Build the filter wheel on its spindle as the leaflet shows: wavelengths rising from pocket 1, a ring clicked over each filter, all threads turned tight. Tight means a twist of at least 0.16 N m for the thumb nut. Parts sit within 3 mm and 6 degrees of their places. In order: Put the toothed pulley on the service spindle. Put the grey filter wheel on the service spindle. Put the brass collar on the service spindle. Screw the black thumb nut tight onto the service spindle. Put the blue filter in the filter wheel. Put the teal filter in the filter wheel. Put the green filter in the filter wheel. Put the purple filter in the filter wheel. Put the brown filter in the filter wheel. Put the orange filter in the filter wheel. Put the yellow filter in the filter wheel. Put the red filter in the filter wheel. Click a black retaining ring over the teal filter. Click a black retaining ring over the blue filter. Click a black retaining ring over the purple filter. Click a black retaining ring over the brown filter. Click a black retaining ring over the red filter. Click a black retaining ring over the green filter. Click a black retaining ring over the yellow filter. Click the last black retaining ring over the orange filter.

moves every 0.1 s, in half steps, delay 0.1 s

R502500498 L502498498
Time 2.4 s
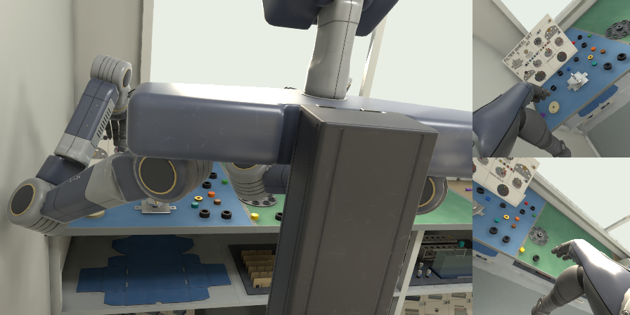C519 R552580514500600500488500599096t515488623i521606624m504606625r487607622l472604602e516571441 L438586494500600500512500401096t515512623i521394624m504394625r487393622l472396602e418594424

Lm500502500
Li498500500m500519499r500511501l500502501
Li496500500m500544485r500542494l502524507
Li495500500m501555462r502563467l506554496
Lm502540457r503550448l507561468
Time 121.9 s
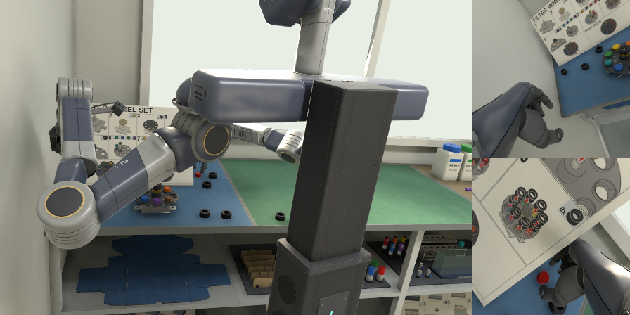C519 R478644633500600500440500580025t515519624i515575625m506544574r490540566l479539559e558593566 L407599494500600500547500412026t515482625i515425625m507457574r490460566l478461560e438587406

hold
R504498499 L504498501
L506498501
R504498499
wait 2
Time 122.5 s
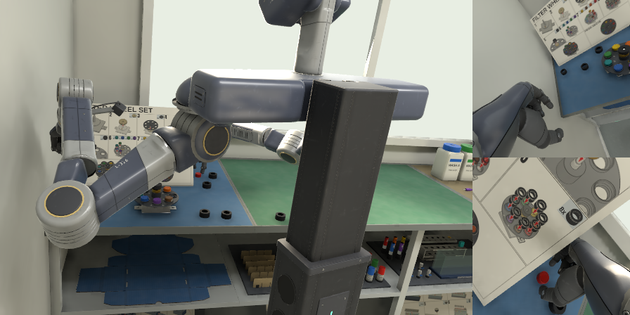C519 R478644633500600500440500580025t515519624i515575625m506544574r490540566l479539559e558593566 L408599495500600499547500412026t515482625i515425625m507457574r490460566l478461560e438587407

hold
R504510501t500505500i500495500
R504522501
R504524499t500505500i500495500
R502518498t500504500i500495500
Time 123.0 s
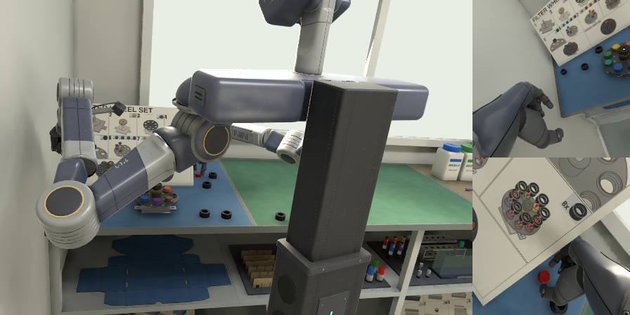C519 R479648633501600500440501580019t515523624i515571626m506544574r490540566l479539559e558594566 L408599495500600500547500412026t515482625i515425625m507457574r490460566l478461560e438587407

R502510498t500504500i500495500
Rt500504500i500495500
Rt500504500i500495500
Rt500504500i500494500
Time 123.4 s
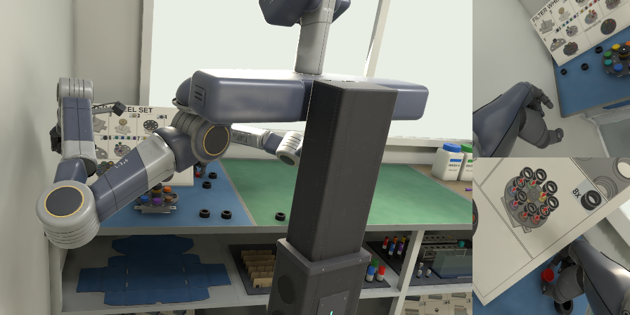C519 R479650633501600500440500580012t515527624i515565626m506544574r490540566l479539559e557594565 L408599495500600500547500412026t515482625i515425625m507457574r490460566l478461560e438587407

Rt500502499i500497499
R504494501t500507498i501493497m500500498r500500498l500500499
R504476499t501512497i502488496m500500497r500500497l500500497
R507458495t501513496m500500497l501500497
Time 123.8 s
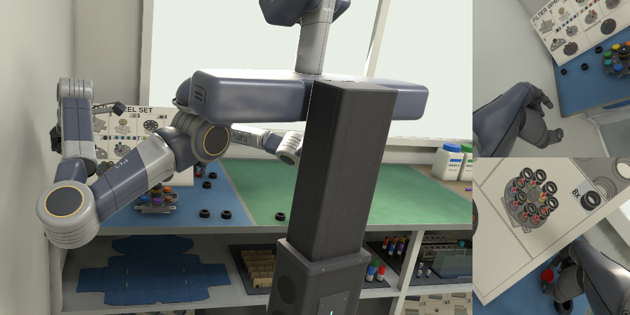C519 R479649633501600500440501580011t515528624i515563625m506544573r490540565l479539559e558594566 L408599495500600500547500412026t515482625i515425625m507457574r490460566l478461560e438587407

R532452475500502500500m500500497r500500497
R558456450500504500500t501513497m500500497r500500497l501501498
R560468422500500500500t501512497i502488496m500500497l500500498e581548488
R545476402500496500500m500500497r500500497l500500498e568544480
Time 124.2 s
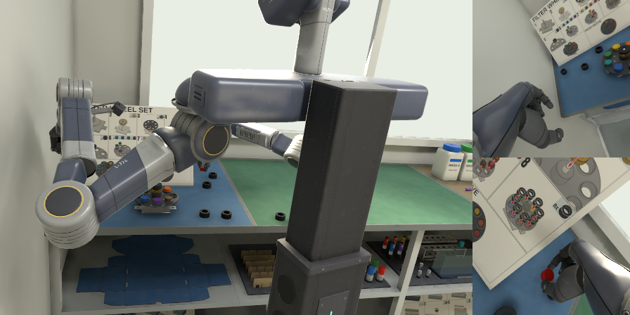C519 R486639626500600501441500581010t515529624i516563625m506544569r490540561l479540555e572601565 L408599495500600500547500412026t515482625i515425625m507457574r490460566l478461560e438587407

R515480389498488500500m500500497l500500498
R483484384498482500500m500500497r500501497l500501498
R463488385498478498500
R455488386498476498500m500500497r500501498l500501498
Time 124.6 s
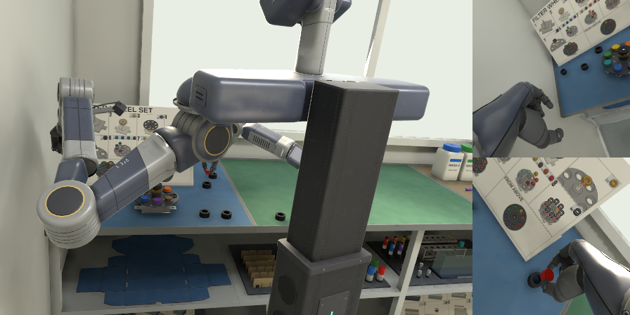C519 R487635602499600501434499575010t515529624i516563625m507544566r490540558l478540553e576607560 L408599495500600500547500412026t515482625i515425625m507457574r490460566l478461560e438587407

R450488389498476500500e472502496
R448488391498476500500e466498499
R447488393500476500500m500501499r500501499l500501499e460496498
R447490393500476500500e456494495
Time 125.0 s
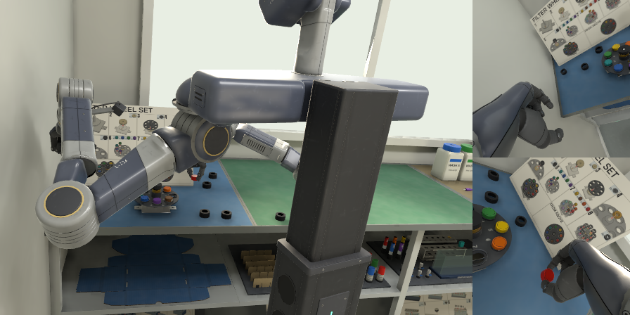C519 R475633578500600500421500562010t515529624i516563625m507544563r490541557l478541551e569608559 L408599495500600500547500412026t515482625i515425625m507457574r490460566l478461560e438587407

R452492404500478500500
R458494417498482502500r500502499
R472504441498486502500
R487512468500492500500
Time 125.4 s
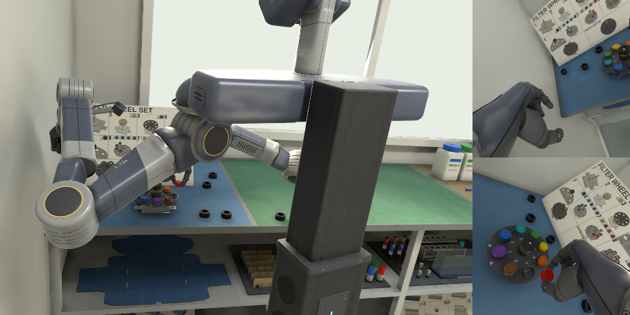C519 R465632559500600500413500549010t515529624i516563625m507545563r490543556l478542550e561607557 L408599495500600500547500412026t515482625i515425625m507457574r490460566l478461560e438587407

R496510487
R501504496
hold
hold
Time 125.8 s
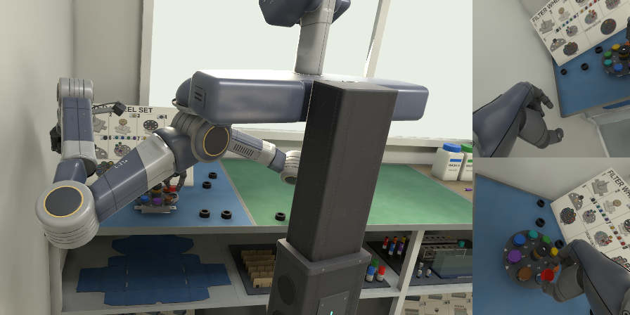C519 R463634556501600500412500547010t515529624i516563625m507545563r490543555l478542550e560607557 L408599495500600500547500412026t515482625i515425625m507457574r490460566l478461560e438587407

R502506500
R502516500
R504518501
R504514501
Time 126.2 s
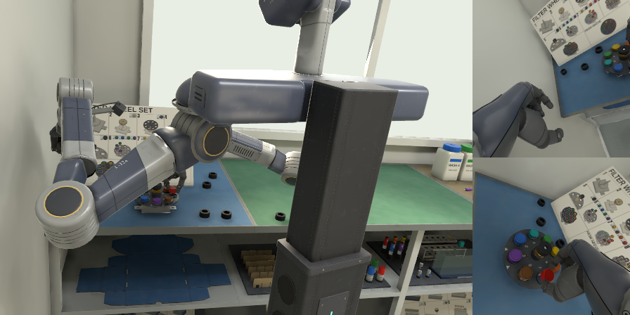C519 R463636556501600500412500547010t515529624i516563625m507545563r490543555l478542550e561609556 L408599495500600500547500412026t515482625i515425625m507457574r490460566l478461560e438587407

R502510500
R502508498
R502506498
hold
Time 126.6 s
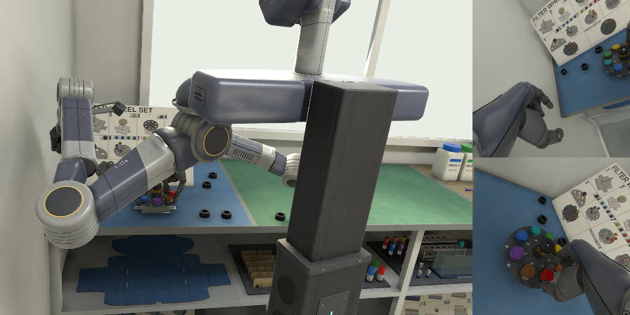C519 R463638556501600500412500547010t515529624i516563625m507545563r490543555l478542550e561609555 L408599495500600500547500412026t515482625i515425625m507457574r490460566l478461560e438587407

hold
hold
Rt501506499i500494499
Rt500499500i500499500
Rt500499500i500501500
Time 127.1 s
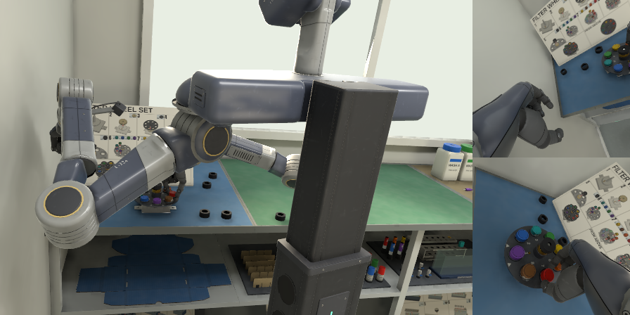C519 R463639556500600500412500547011t516528624i516564625m507545563r490543555l478542550e561609555 L408599495500600500547500412026t515482625i515425625m507457574r490460566l478461560e438587407

R502498498500502500500t500497500i501502500
R502496498t500497500i500504500
R502492500t500493500i500509500m500499503r500499502l500499501
R504478501t500489500i499512500m500499507r500496504l501498505
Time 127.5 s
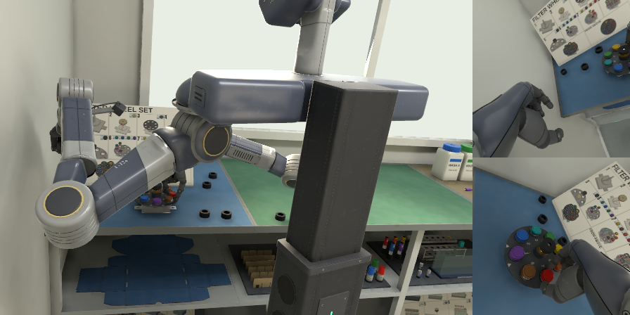C519 R463638556501600500412500548016t515525624i516567626m507545563r490543555l478542550e561609555 L408599495500600500547500412026t515482625i515425625m507457574r490460566l478461560e438587407

R507466505500502502500m500498507r500499505l500499504e498484514
R521466536500514502500m500500506r500499503l501499506
R536476570500530500500i500502500m500500505r499501505
R547486592500542500500l501499504
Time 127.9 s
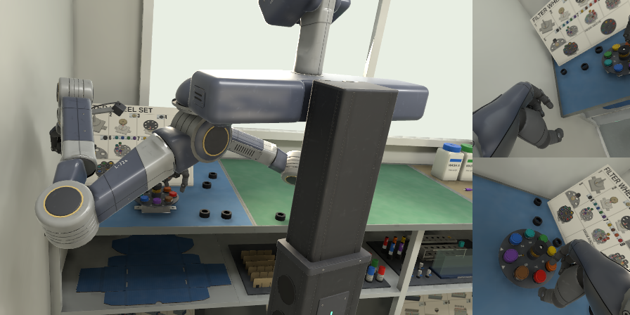C519 R466632562500600500416500554030t515515624i515578626m507543571r490541561l478540556e563607558 L408599495500600500547500412026t515482625i515425625m507457574r490460566l478461560e438587407

R553494603500546500500
R555500605500546500500r500500502
R555504605500546500500m500500501e519492511
R553508603500548500500e516490513
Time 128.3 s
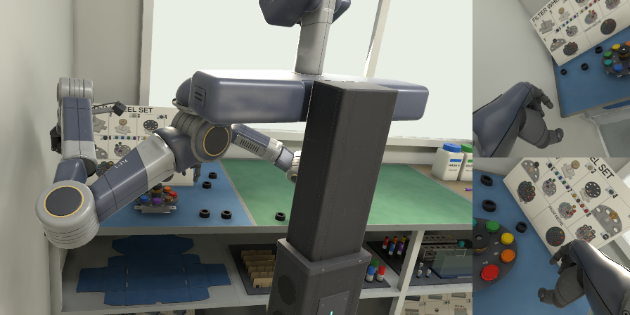C519 R476631581500600500436500577031t515515624i515579626m507543574r490541564l479539559e567608559 L408599495500600500547500412026t515482625i515425625m507457574r490460566l478461560e438587407

R552516601502548500500r500499501
R545530588502542500500
R538540570500536500500
R524542540500526500500
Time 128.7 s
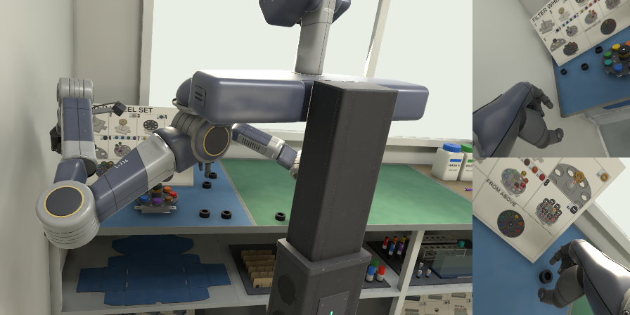C519 R487637605500600500469500595031t515515624i515579626m507543574r490540566l479539559e569607560 L408599495500600500547500412026t515482625i515425625m507457574r490460566l478461560e438587407

R510538516502516500500
R504524503
hold
hold
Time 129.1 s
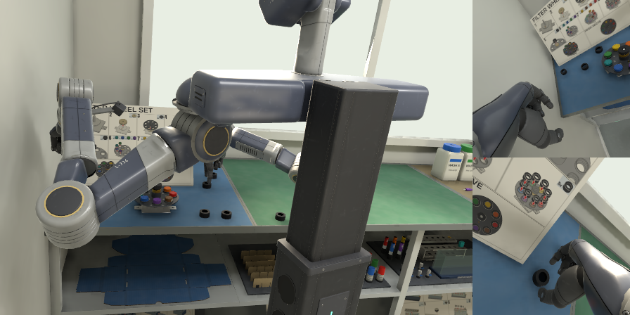C519 R489643609500600500479500598031t515515624i515579626m507543574r490540566l479539559e569608559 L408599495500600500547500412026t515482625i515425625m507457574r490460566l478461560e438587407

R502498498500500500500
R502500498t500504500i500496500
R502510498t500505500i500495500
R502522498t500505500i500495500
R502524498t500504500i500495500
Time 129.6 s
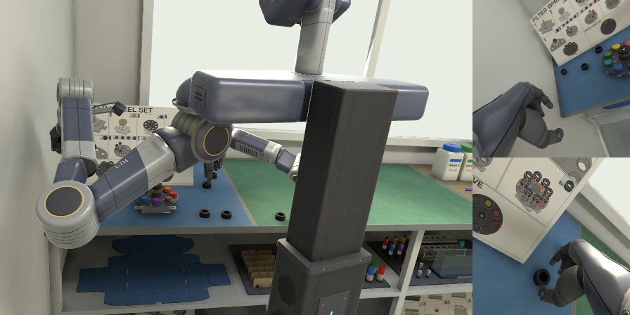C519 R489645609500600500479500598026t515518624i515575626m507543574r490540566l479539559e569609558 L408599495500600500547500412026t515482625i515425625m507457574r490460566l478461560e438587407

R502518498500500500500t500504500i500495500
R502510498t500504500i500495500
Rt499504500i499495500
Rt499504500i499495500
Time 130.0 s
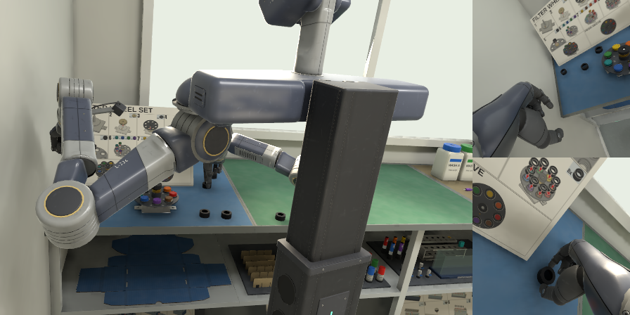C519 R489649608500600500479500598019t515522624i516569626m507543574r490540566l479539559e569610557 L408599495500600500547500412026t515482625i515425625m507457574r490460566l478461560e438587407

Rt500502499i500497499
Rt501507499i501492498m500500498r500500499l500500499
R502496500t501513497i502487496m500500497r500500497l500500497
R502476500t501514497i502486496m500500497l501500497e500488512
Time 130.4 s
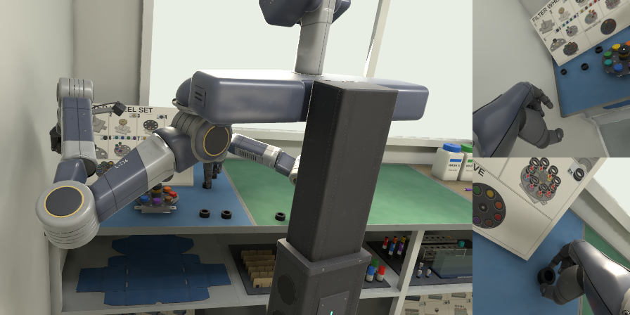C519 R489649608500600500479500598017t515523624i515567625m507543573r490540565l479539559e569610557 L408599495500600500547500412026t515482625i515425625m507457574r490460566l478461560e438587407

R500450498500496500500t501515496i502486496m500500497r500500497
R495422491500484500500m500500497r500500497l501501498
R487402480500472500500m500500497l500500498
R469400461500464500500m500500497r500500497l500500498
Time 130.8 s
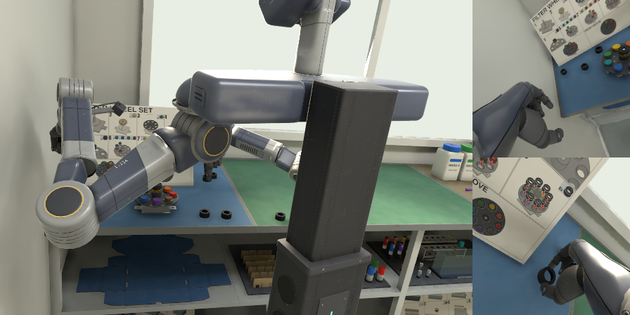C519 R488636607500600500471500596016t515524624i515567625m507543569r490540561l479540555e569605561 L408599495500600500547500412026t515482625i515425625m507457574r490460566l478461560e438587407

R451412438500460500500m500500497r500501497l500500498e474462522
R433436421500460500500e461466514
R423460409500460500500m500500497r500501498l500501498e451474503
R419480405498460500500e448482494
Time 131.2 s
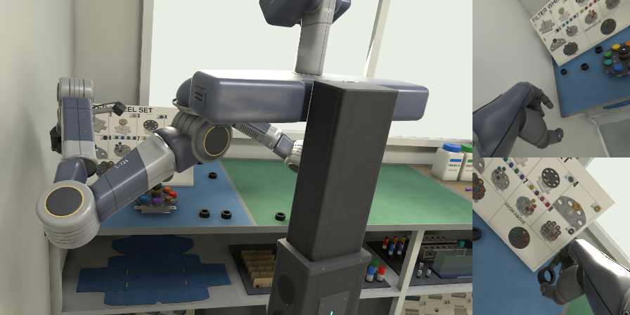C519 R475620593500600500444500583016t515524624i515567625m507544566r490541558l479540553e561598564 L408599495500600500547500412026t515482625i515425625m507457574r490460566l478461560e438587407

R420492403498462500500e447486488
R420498403500462502500m500501498r500501499l500501499e446488484
R420502403500460502500e444488479
R419510405500460502500e443488475
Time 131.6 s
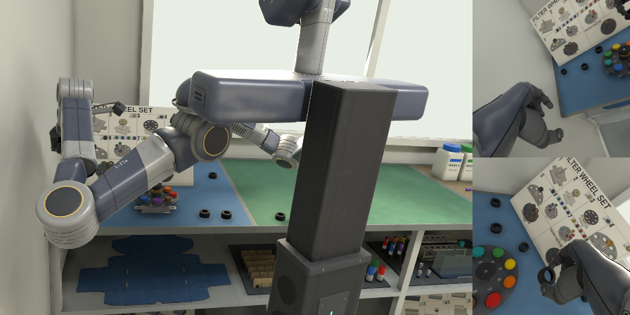C519 R457618572500600500422500563016t515524624i515567625m507544563r490541557l478541552e549595561 L408599495500600500547500412026t515482625i515425625m507457574r490460566l478461560e438587407

R421520407500462502500r500501499e444488471
R433536419500464500500
R449548438500468502500
R471554463500478502500
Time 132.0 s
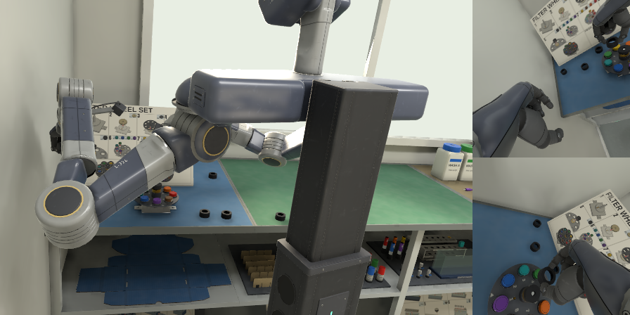C519 R440624553501600500408501539016t515524624i515567625m507545563r490542556l478542551e539594555 L408599495500600500547500412026t515482625i515425625m507457574r490460566l478461560e438587407

R492548487500488502500
R500528498500494502500
hold
hold
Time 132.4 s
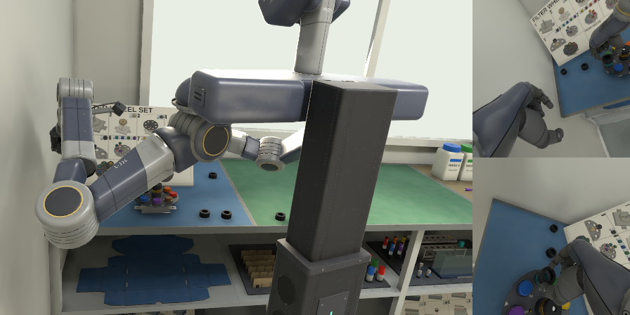C519 R437632550500600500405500530016t515524624i515567625m507545563r490542556l478542551e539597553 L408599495500600500547500412026t515482625i515425625m507457574r490460566l478461560e438587407

hold
R504508499t503524493i504477492m500500501r499500500
R504516499t504535486i506466485
R504516501t504537486i506465484
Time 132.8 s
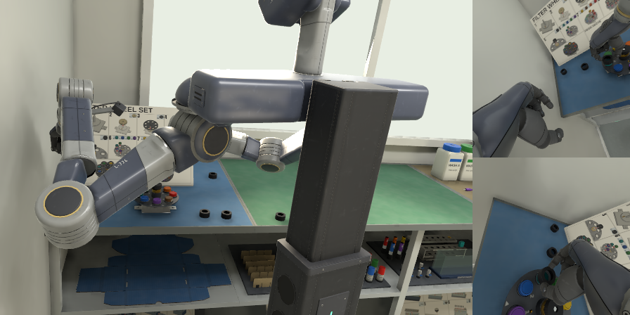C519 R438634550500600500405500530016t515525624i516566625m507545563r490542556l478542551e540598552 L408599495500600500547500412026t515482625i515425625m507457574r490460566l478461560e438587407

R502514500r500501500
R502512500m500501499
R502508498t506536485
R502504498
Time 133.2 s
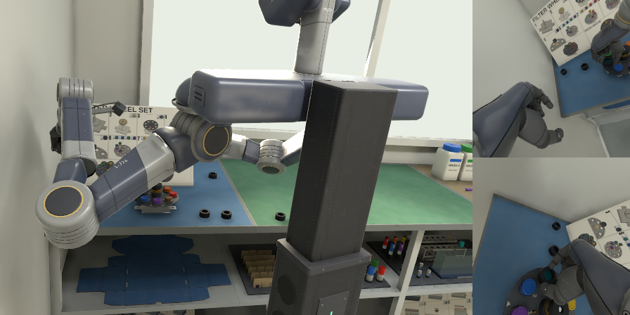C519 R437637550500600500405500530016t514525624i516566625m507545563r490543556l478541551e540599552 L408599495500600500547500412026t515482625i515425625m507457574r490460566l478461560e438587407

R504502499
hold
R502500498
hold
hold
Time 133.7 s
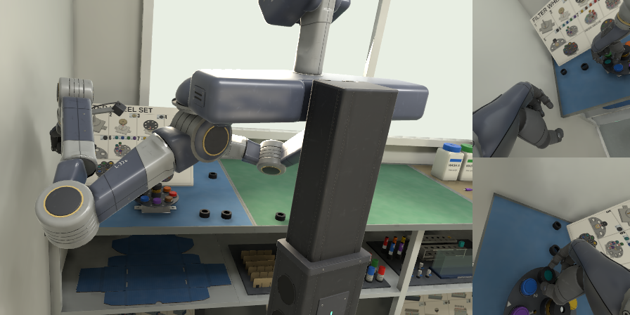C519 R437638550500600500405500530015t515526624i516566625m507546562r490543556l478541551e540599552 L408599495500600500547500412026t515482625i515425625m507457574r490460566l478461560e438587407

R502506498
R502512498
R504518499
R504524499
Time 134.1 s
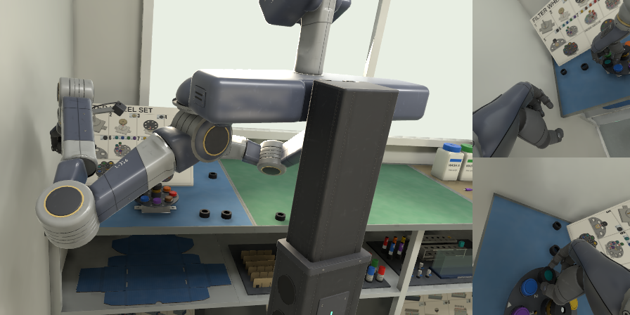C519 R437638550499600500405499530015t515526624i516566625m507546562r490543556l478541551e540599551 L408599494499600500547500412026t515482625i515425625m507457574r490460566l478461560e438587407

R504526501
R504528501
hold
R504524499
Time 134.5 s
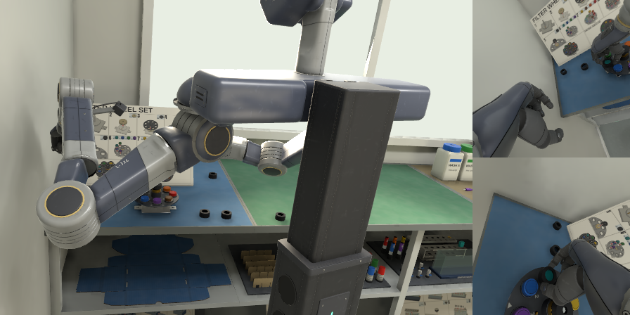C519 R437639550499600500405499530016t515525624i516566625m507546562r490543556l478541551e540599551 L408599494499600500547500412026t515482625i515425625m507457574r490460566l478461560e438587407

R504512499
R504500499
R504494499
R504490499
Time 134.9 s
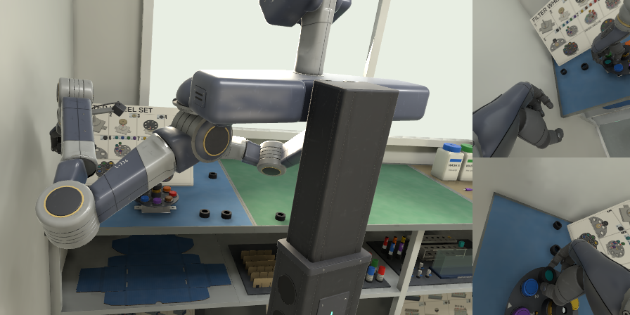C519 R437639550500600500405500530016t515525624i516566625m507546562r490543556l478541551e540599551 L407600495500600499547500412026t515482625i515425625m507457574r490460566l478461560e438587407

R504490499
hold
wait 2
Rt501520495i502481494
R504496499500502500500t500501500i500499500
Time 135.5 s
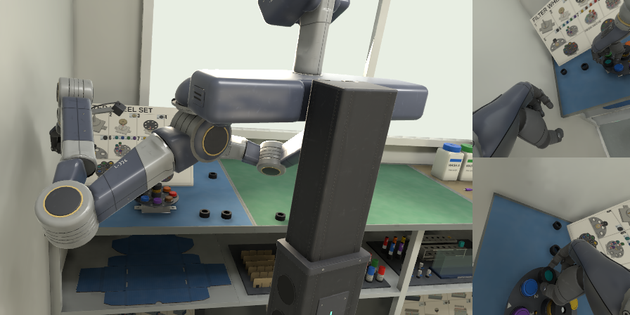C519 R437638550500600500405500530016t515524624i516566625m507546562r490543556l478541551e540599551 L408599495500600499547500412026t515482625i515425625m507457574r490460566l478461560e438587407

Rt500499500i500501500
Rt501498500i501503500
Rt500497500i500503500
R502496500t500492500i500507500m500499503r500499502l500499501e495490505
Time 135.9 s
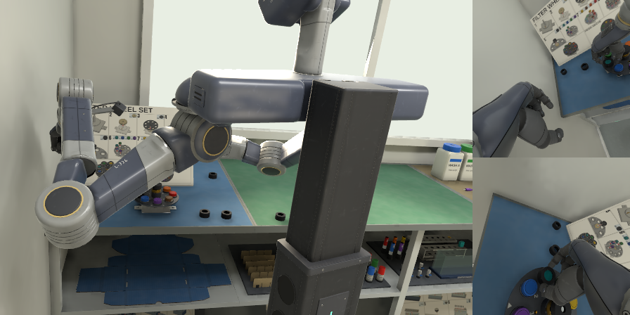C519 R438638550500600500405500531021t515522624i516570625m507546562r490543556l478542551e540599551 L408599495500600500547500412026t515482625i515425625m507457574r490460566l478461560e438587407

R502476500t500491500i500511500m500499506r500500504l500499504
R507452505t500494500i499507500r500499504l500499503
R529442525t500498500m499500506l501499505
R555446551500502500500m499500505r500497504
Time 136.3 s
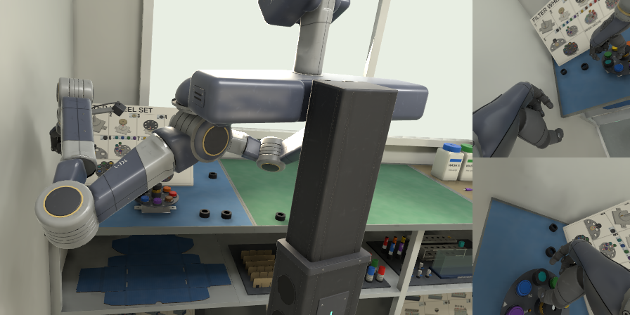C519 R439629552500600500405500531031t518515624i515579625m507544569r490542560l478540555e541596555 L408600495500600500547500412026t515482625i515425625m507457574r490460566l478461560e438587407

R577462576500506500500m500499505r500498504l501499504
R588480586498508500500e572512535
R591494591500508500500r500500502e574514529
R592500589500506498500r500500502e574516521
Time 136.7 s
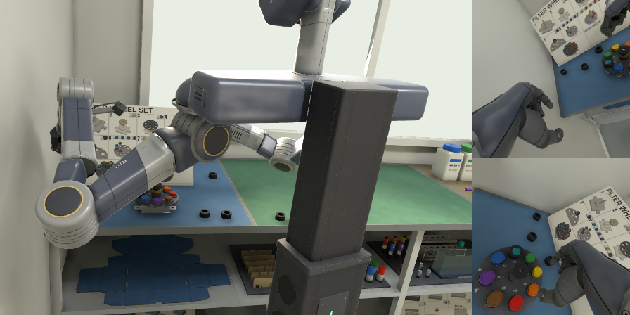C519 R457624570499600500407499536032t515514624i515579625m507543574r490540565l479539559e556599562 L408599495500600499547500412026t515482625i515425625m507457574r490460566l478461560e438587407

R590502588500508498500e571516513
R588506590500508500500e565512510
R585510594500508500500
R580514597500508500500
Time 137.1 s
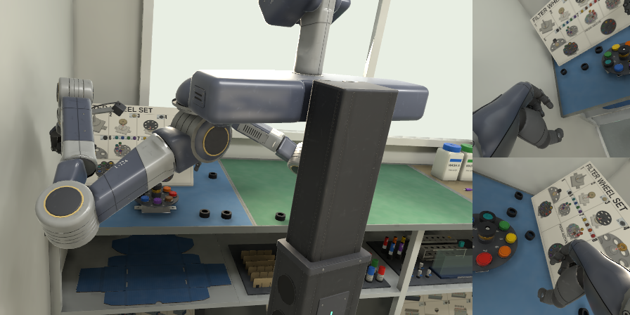C519 R476626590500600500409500542032t515514624i515579625m507543574r490540566l479539559e571602564 L408599495500600500547500412026t515482625i515425625m507457574r490460566l478461560e438587407

R574518600500508500500
R567524603500510500500
R553534607500510498500
R536542609500510500500e496476516
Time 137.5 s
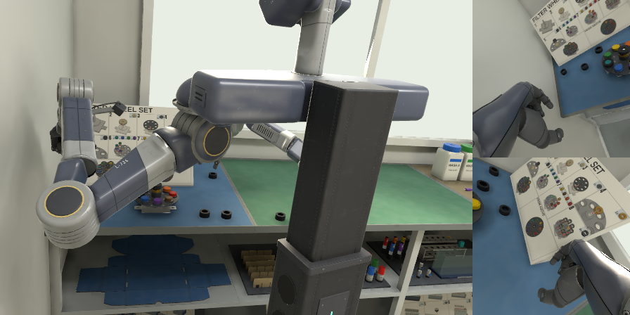C519 R490631613500600500412500548032t515514624i515579625m507543574r490540566l479539559e578602565 L408599495500600500547500412026t515482625i515425625m507457574r490460566l478461560e438587407

R521544602500510500500
R513542591502510500500
R505538563502508500500
R505532537
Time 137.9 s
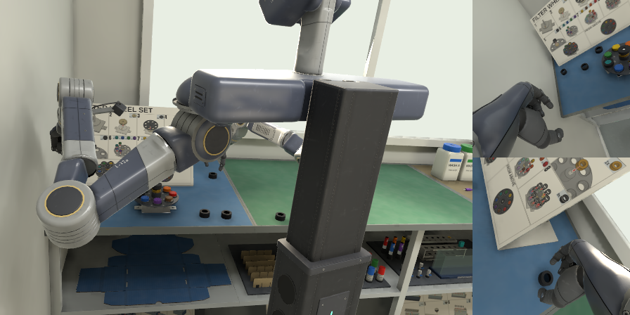C519 R493641633500600499416501554032t515514624i515579625m507543574r490540566l479539559e572596568 L408599495500600500547500412026t515482625i515425625m507457574r490460566l478461560e438587407

R502518514
hold
hold
hold
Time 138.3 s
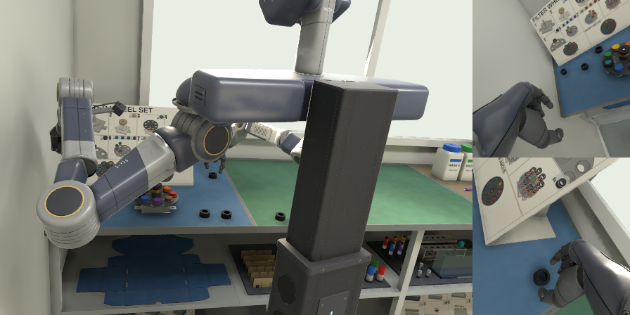C519 R493643635500600500416500554032t515514624i515579625m507543574r490540566l479539559e571596568 L408599495500600500547500412026t515482625i515425625m507457574r490460566l478461560e438587407

R502512498t500504500i500496500
R500524498t500505500i500495500
R500524498t500505500i500495500
R502518498t500504500i500495500
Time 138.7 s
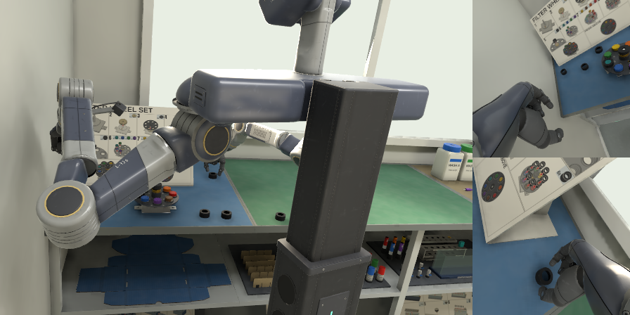C519 R493647635500600500416500554025t515518624i515574625m507543574r490540566l479539559e570597567 L408599495500600500547500412026t515482625i515425625m507457574r490460566l478461560e438587407

R503510496t500504500i500495500
Rt500504500i500495500
R502498498t500504500i500495500
Rt500505500i500495500
